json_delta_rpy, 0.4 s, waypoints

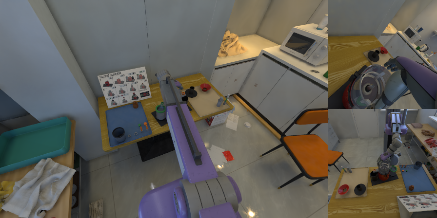R 744 -196 981, 1 0 -100, 33 -94 0, 93, tips 15 -16 119, 21 109 115, 4 112 119, -12 112 116, -28 107 94. Base. Head -20 49. Camera 30 144 1672, 62 -23 -75, -35 -94 0

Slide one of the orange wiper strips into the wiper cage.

{"arm": {"position": {"x": 0.1, "y": -0.7, "z": 25.8}, "rotation": {"roll": 0.1, "pitch": 0.0, "yaw": 0.0}, "thumb": {"thumb_x": -0.1, "thumb_y": 0.1, "thumb_z": 0.0}, "index": {"index_x": 0.0, "index_y": 0.1, "index_z": -0.1}, "middle": {"middle_x": 0.0, "middle_y": 0.6, "middle_z": 0.0}, "ring": {"ring_x": 0.1, "ring_y": 0.3, "ring_z": 0.6}, "little": {"little_x": 0.1, "little_y": -0.7, "little_z": 0.4}}, "base": {"forward": -0.1, "left": 0.1, "turn_left": 0.0}}
